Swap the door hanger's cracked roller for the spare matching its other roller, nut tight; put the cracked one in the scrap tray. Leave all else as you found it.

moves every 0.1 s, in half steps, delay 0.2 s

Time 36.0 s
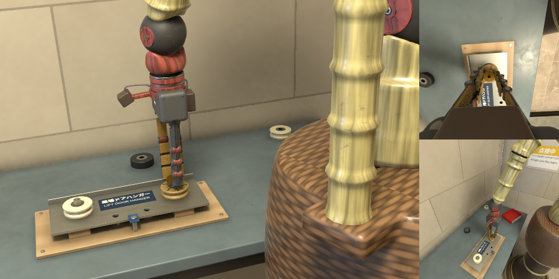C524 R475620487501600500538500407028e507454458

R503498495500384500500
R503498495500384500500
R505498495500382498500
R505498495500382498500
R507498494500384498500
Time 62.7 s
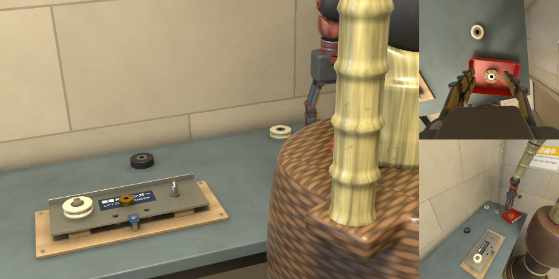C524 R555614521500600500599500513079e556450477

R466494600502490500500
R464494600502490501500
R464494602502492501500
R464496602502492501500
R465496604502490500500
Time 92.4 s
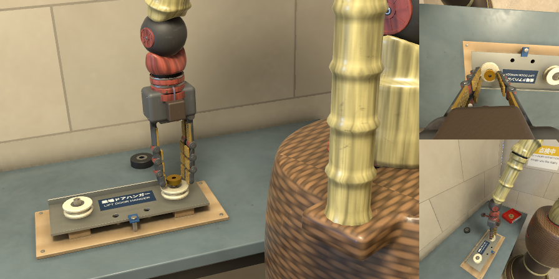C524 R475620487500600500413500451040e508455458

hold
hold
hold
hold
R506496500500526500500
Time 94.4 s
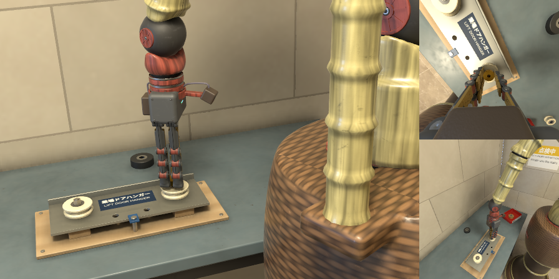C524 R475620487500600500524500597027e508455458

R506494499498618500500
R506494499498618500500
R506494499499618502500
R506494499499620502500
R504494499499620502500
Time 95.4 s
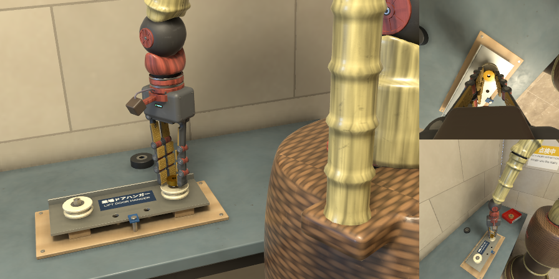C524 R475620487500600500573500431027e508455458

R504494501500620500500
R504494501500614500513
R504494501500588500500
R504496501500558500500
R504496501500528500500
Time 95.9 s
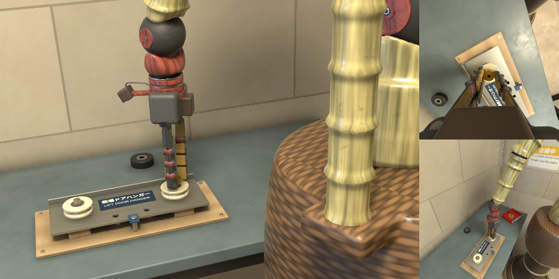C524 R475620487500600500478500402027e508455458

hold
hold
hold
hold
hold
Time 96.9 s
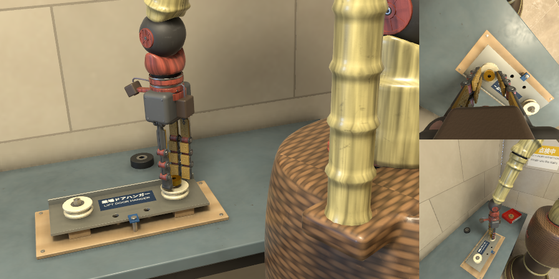C524 R475620487500600500459500409040e508455458

R502498500500396500500
R502498501500386500500
R504498499500384500500
R504496499500384500500
R504496499500384500500
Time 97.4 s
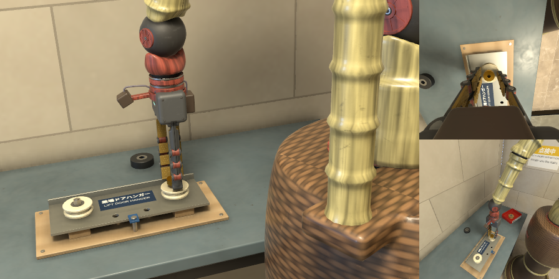C524 R475620487500600500545500411040e508455458

R502496501500384500500
R502496500500382500500
R502498500502382500500
R502498500502384500500
R504496499500384500500
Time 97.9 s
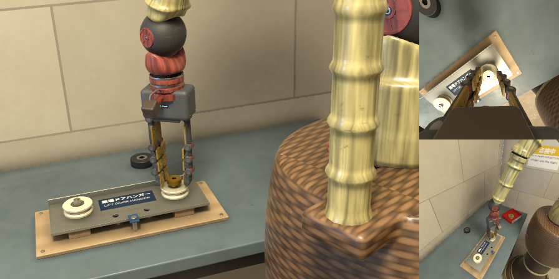C524 R475620487500600500599500484040e508455458

R504496501500384500500
R504496501500384500500
R502498500500384500500
R502498500502384500500
R502498500502382500500
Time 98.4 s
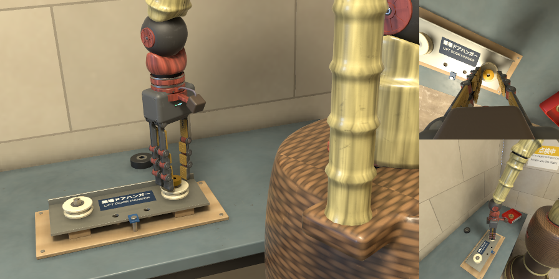C524 R475620487500600500564500577040e508455458

R502496500502382500500
R502496500500384500500
R504496499500384500500
R504496499502384500500
R502496500502384500500
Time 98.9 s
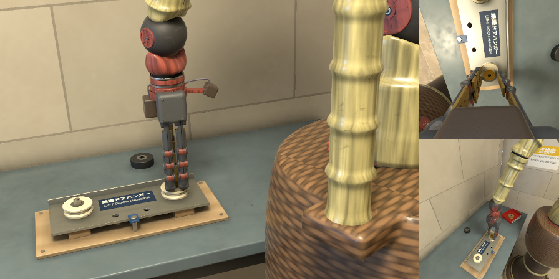C524 R475620487500600500457500590040e508455458

R502498500501384498500
R502498501500384498500
R502498501500382500500
R502496501500382500500
R504496499500388500460
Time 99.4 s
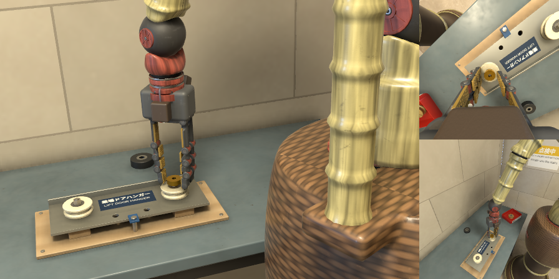C524 R475620487500600500402501518040e507455458

R503496497500414500500
R502498500500446502500
R502498500500474502500
hold
hold
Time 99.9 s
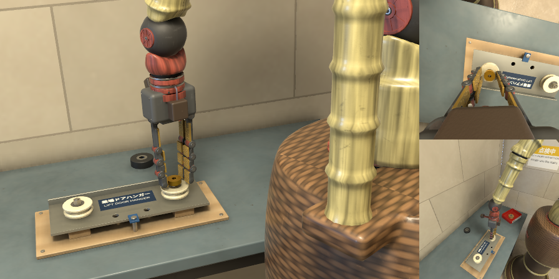C524 R475620487500600500416500446034e508455458

hold
hold
hold
R504496501500526500500
R504496501500554500500
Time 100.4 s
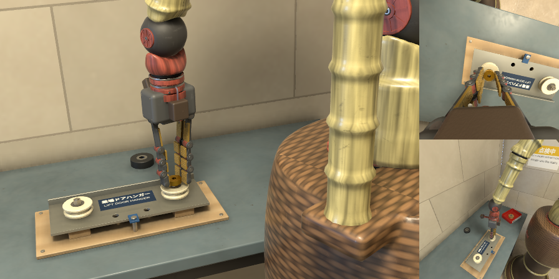C524 R475620487499600500417499445027e508455458

R504496501500586500500
R504496501500606500500
R504496501500616500500
R506496500498618500500
R506496500498618500500
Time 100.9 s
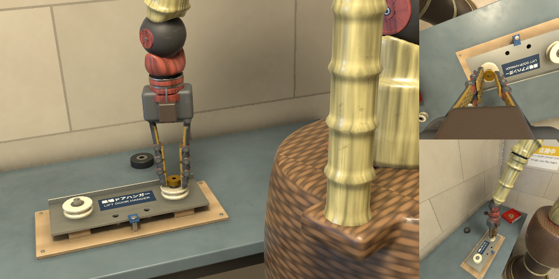C524 R475620487500600500400500505027e508455458

R506496500498620500500
R506496500500620500500
R506496500500620500500
R506496500500618500500
R506496500500618502500
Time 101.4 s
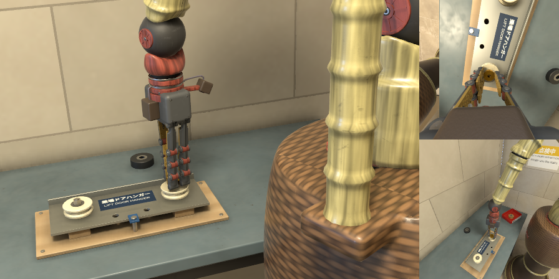C524 R474620487500600500454500589027e508455458

R506496500500618502500
R506496500498620500500
R506496500498620500500
R506496500498620500500
R506496500498618500500
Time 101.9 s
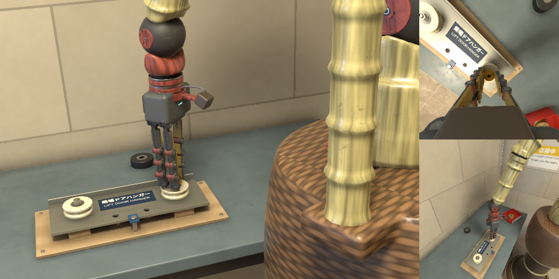C524 R474620487500600500562500578027e508455458

R506496499500618502500
R506496499500620502500
R506496499499620502500
R506496499499618502500
R506496499499618502500
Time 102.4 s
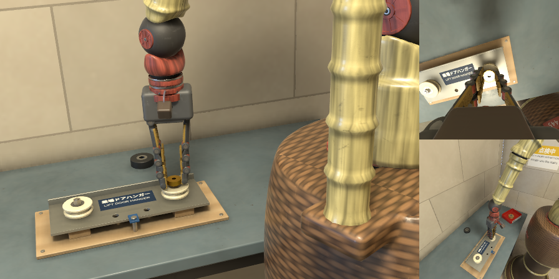C524 R475620487500600500599500486027e508455458

R506494499500620500500
R506494499500620502500
R506494499500618502500
R506494499500618502500
R506494499500620500500
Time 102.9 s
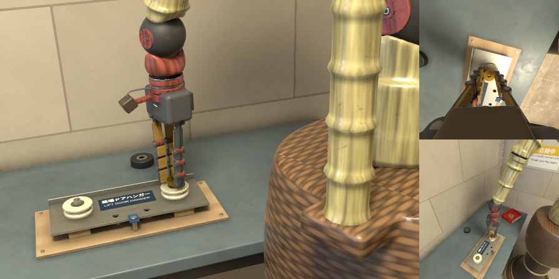C524 R475621487500600500548500412027e508455458

R506494499498614500513
R504496501498588500500
R504496501500558500500
R504496501500530500500
hold
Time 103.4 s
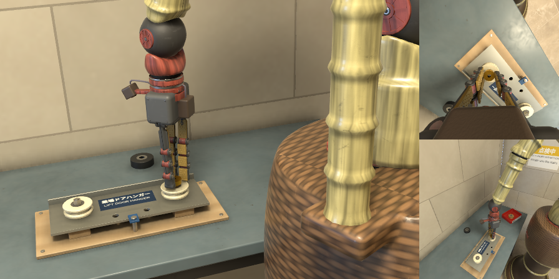C524 R475621487500600500461500408027e508455458

R504498499
hold
hold
R502496500
hold
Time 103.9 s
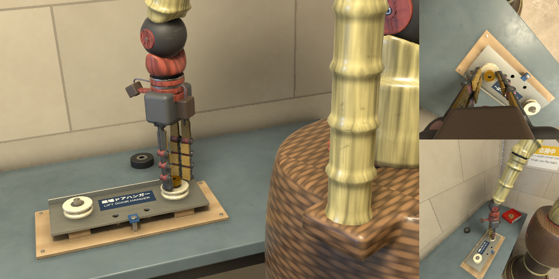C524 R475621487500600500453500412040e508455458

hold
hold
R502498500500474500500
R502498500500446500500
R502496500500416500500
R504496499500398500500
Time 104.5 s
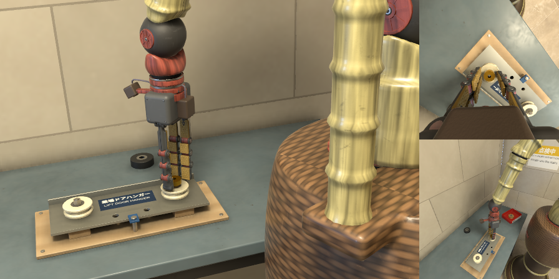C524 R475621487500600500470500405040e507456458

R504496499500386500500
R504498499500384500500
R502496501502384500500
R502496501502384500500
R502496500500384500500
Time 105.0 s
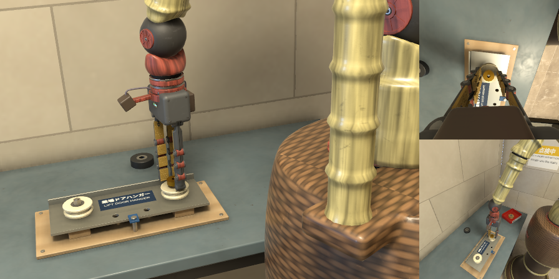C524 R475621487500600500562500422040e508455458

R504498499500384500500
R504498499500384500500
R504496499500384500500
R502496500500384500500
R502498501502384500500
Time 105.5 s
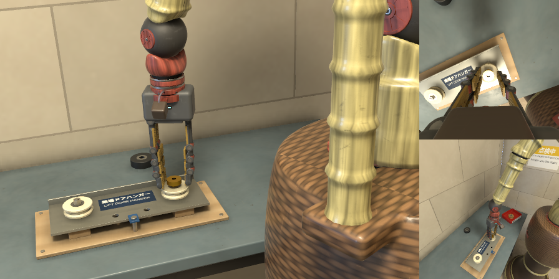C524 R475621487500600500599500514040e508455458

R502498501502384500500
R502496500501384498500
R502496500500384498500
R504498499500384500500
R504498501500384500500
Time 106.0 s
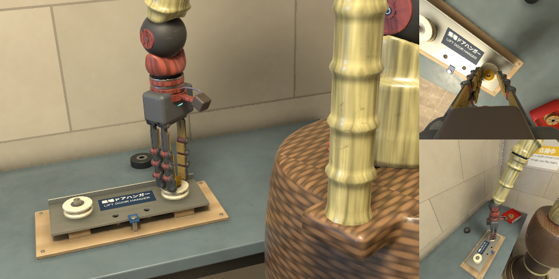C524 R475620487500600500539500592040e507455458

R504496499502384500500
R502496500502384500500
R502496500500384500500
R502496500500384500500
R502498500500384500500
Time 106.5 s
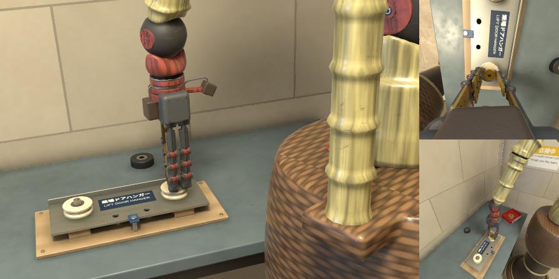C524 R475621487500600500449500586040e508455458

R502498500502384500500
R502496500502384500500
R504496499500384500500
R504496499500388500460
R502498501500414500500
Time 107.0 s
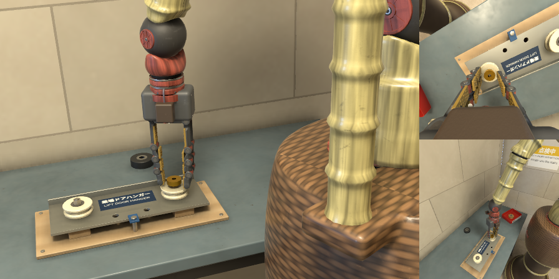C524 R475620487500600500401500490040e508455458

R502498501500446500500
R502498500500474500500
hold
hold
R506496500
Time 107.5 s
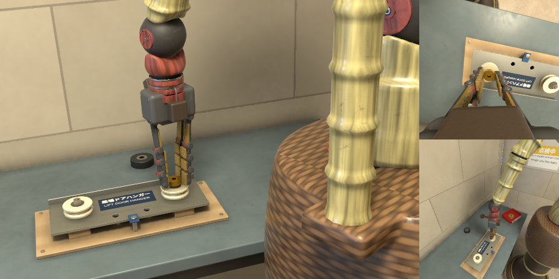C524 R474621487500600500415500447028e507455458

hold
hold
R506496500500526500500
R506496500500554500500
R506496500500584500500
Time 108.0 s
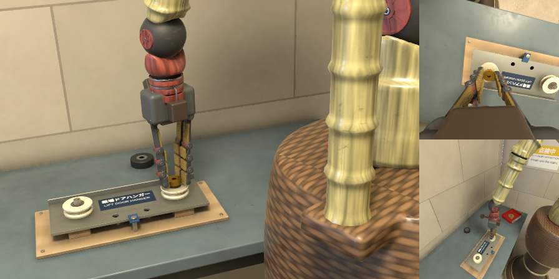C524 R474621487500600500415500448027e508455458

R506496500500606500500
R506496500500616500500
R506496500498618500500
R506496500498620500500
R506496500500620500500
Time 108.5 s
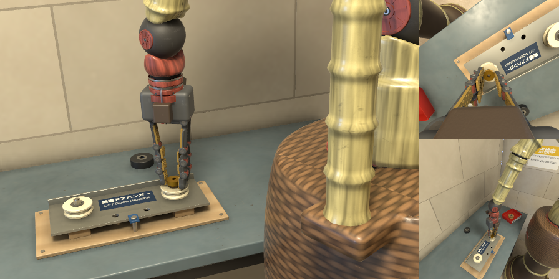C524 R474621487500600500404500527027e507455458

R506496499500618500500
R506496499500618500500
R506496499500620500500
R506496499500620500500
R506496499500618502500
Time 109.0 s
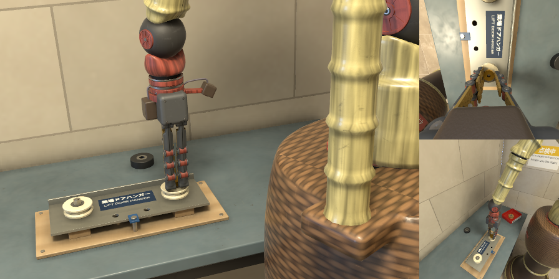C524 R475621487500600500475500597027e507455458

R506496499500618502500
R506496499498618500500
R506494499498620500500
R504494499498620500500
R504494499499618502500
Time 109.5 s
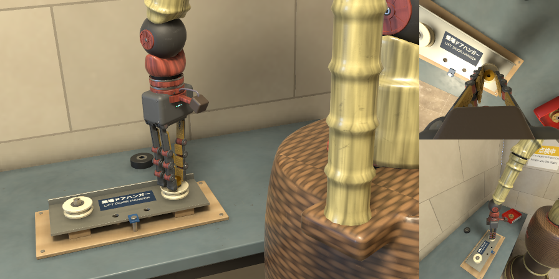C524 R475621487500600500571500571027e508455458

R504494499499618502500
R504494501500618502500
R504494501500618500500
R504494501499618502500
R504494501499620502500
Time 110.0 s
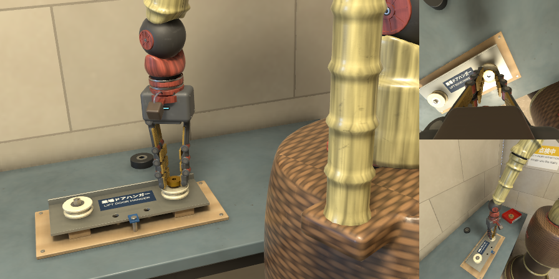C524 R475621487500600500597500475027e507455458

R507494502500616502500
R509496502500590500500
R504496499500560500500
R504496501500530498500
hold
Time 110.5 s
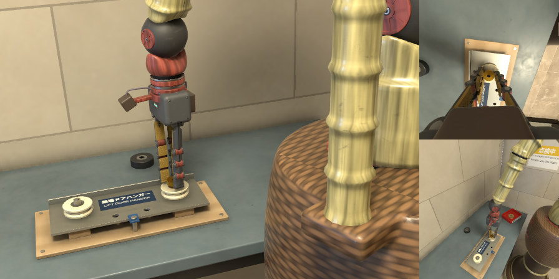C524 R475621487499600500541500409027e508455458

R506496500502504500500
hold
hold
R506496500500502500500
hold
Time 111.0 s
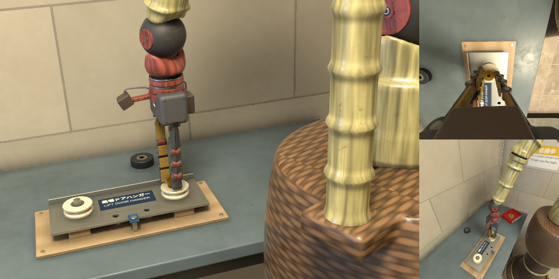C524 R475621487500600500534500406027e508455458

hold
R506496500502502500513
hold
hold
hold
